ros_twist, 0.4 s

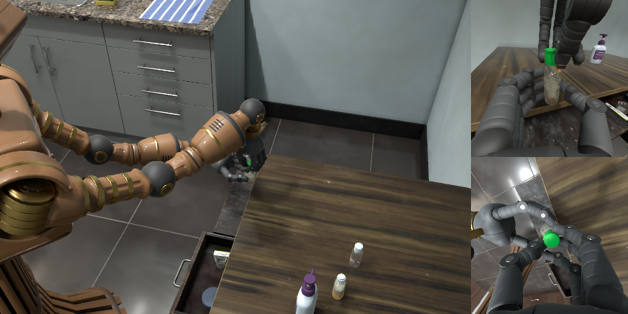R 720 -90 863, -1 8 -100, 47 -88 -8, 12, tips 0 -11 143, 23 13 146, 0 19 146, -23 -7 139. L 727 -80 811, 40 -92 -1, -92 -40 2, 19, tips 0 23 144, 23 -15 147, 0 -14 146, -23 -11 146. Camera 130 -1068 1931, 36 65 -67, 87 -50 -1

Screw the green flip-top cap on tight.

right_twist: {linear: {x: 0.000, y: 0.009, z: 0.000}, angular: {x: -0.02, y: 0.10, z: -1.23}}
right_gripper: {position: 0.000}
right_thumb: {thumb_x: 0.000, thumb_y: 0.000, thumb_z: 0.000}
right_index: {index_x: 0.000, index_y: 0.000, index_z: 0.000}
right_middle: {middle_x: 0.000, middle_y: 0.000, middle_z: 0.000}
right_ring: {ring_x: 0.000, ring_y: 0.000, ring_z: 0.000}
left_twist: {linear: {x: 0.000, y: 0.000, z: 0.000}, angular: {x: 0.00, y: 0.00, z: 0.00}}
left_gripper: {position: 0.005}
left_thumb: {thumb_x: 0.000, thumb_y: 0.000, thumb_z: 0.000}
left_index: {index_x: 0.000, index_y: 0.000, index_z: 0.000}
left_middle: {middle_x: 0.000, middle_y: 0.000, middle_z: 0.000}
left_ring: {ring_x: 0.000, ring_y: 0.000, ring_z: 0.000}
